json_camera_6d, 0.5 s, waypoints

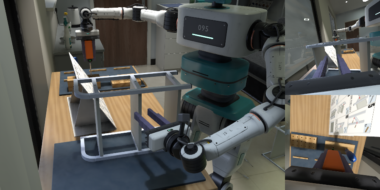R -309 -212 1565, 1 91 41, -97 11 -22, 42. L 5 66 894, -49 -37 79, 87 -20 45, 40. Base. Camera 675, 0 -90 -43
{"right": {"position": [-0.309, -0.212, 1.565], "rotation": [0.246, 0.397, -0.884, -0.969, 0.109, -0.220], "gripper": 0.042}, "left": {"position": [0.005, 0.066, 0.894], "rotation": [0.006, -0.905, -0.425, 0.871, -0.204, 0.446], "gripper": 0.040}, "base": [0.000, 0.000, 0.000]}

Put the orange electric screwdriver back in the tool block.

{"right": {"position": [-0.311, -0.178, 1.579], "rotation": [0.251, 0.404, -0.879, -0.968, 0.111, -0.226], "gripper": 0.032}, "left": {"position": [0.005, 0.066, 0.894], "rotation": [0.006, -0.905, -0.425, 0.871, -0.204, 0.446], "gripper": 0.040}, "base": [0.000, 0.000, 0.000]}
